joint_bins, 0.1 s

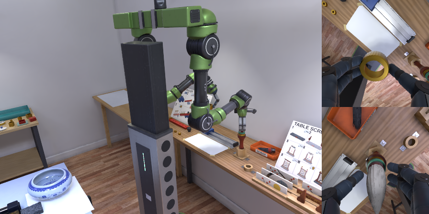R joints 6 -11 113 -153 72 -43, 448 -211 1007, 0 0 -100, -81 -59 0, 43, tips 0 -30 146, 12 30 147, -12 29 147. L joints -25 1 121 21 -93 148, 426 24 1115, -4 7 -100, 45 -89 -8, 43, tips 0 30 145, 12 -30 146, -12 -30 146. Torso joints 827. Base. Camera -896 -1037 1735, 61 72 -34, 74 -66 -9

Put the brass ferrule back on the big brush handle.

128 131 139 127 141 134 98 128 128 128 128 128 128 128 128 128 119 135 120 123 131 135 57 128 128 128 128 128 128 128 128 128 128 128 128 128
